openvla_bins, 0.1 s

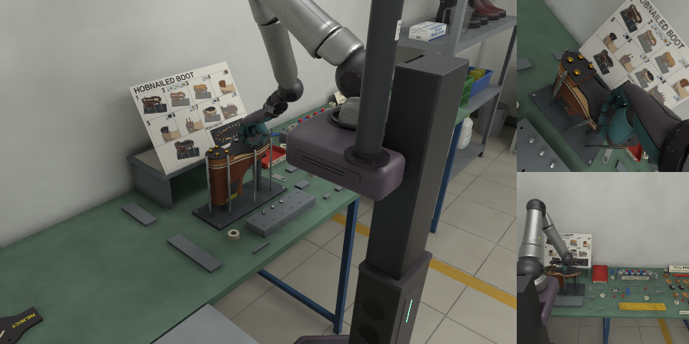R -21 -86 1405, -3 86 50, -92 -23 33, 1, tips 16 34 107, 19 56 109, 6 44 65, -10 43 58, -22 41 52. Base. Camera 846, 0 -87 -49

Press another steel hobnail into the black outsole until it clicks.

128 130 129 128 128 128 0 128 129 127 128 128 128 128 128 128 128 128 128 128 128 128 128 128 128
